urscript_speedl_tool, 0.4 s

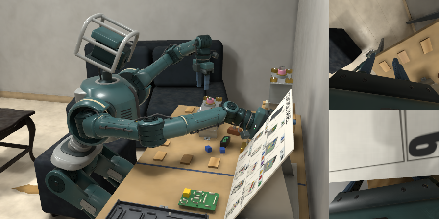R 401 573 1181, 90 35 -25, -33 94 10, 109. L 165 549 1689, 0 100 1, 47 1 -88, 49. Base. Camera 649, -1 37 93, 100 3 0

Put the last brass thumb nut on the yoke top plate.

speedl(in_tool([0.002, 0.004, -0.009, -0.11, 0.01, 0.00]), a=5) # right
rq_move(0) # right
speedl(in_tool([0.000, 0.000, 0.000, 0.00, 0.00, 0.00]), a=5) # left
rq_move(141) # left
set_base([0.000, 0.000, 0.000])
